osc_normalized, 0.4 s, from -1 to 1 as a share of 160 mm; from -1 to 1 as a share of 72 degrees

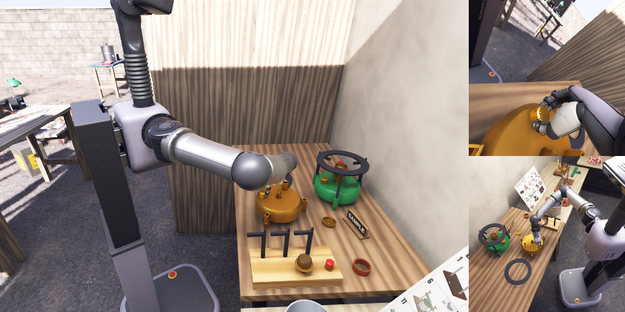R 396 -196 93, -1 -1 -100, -1 100 -1, 23, tips 13 21 104, 20 56 105, 5 56 106, -8 36 47. Base. Camera -122 -831 697, 46 75 -48, 85 -53 -1

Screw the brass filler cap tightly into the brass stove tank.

[0.001, 0.002, 0.006, -0.002, -0.003, -0.039, 0.79, 0.000, 0.000, 0.000, 0.000, 0.000, 0.000, 0.000, 0.000, 0.000, 0.000, 0.000, 0.000, 0.000, 0.000, 0.000]
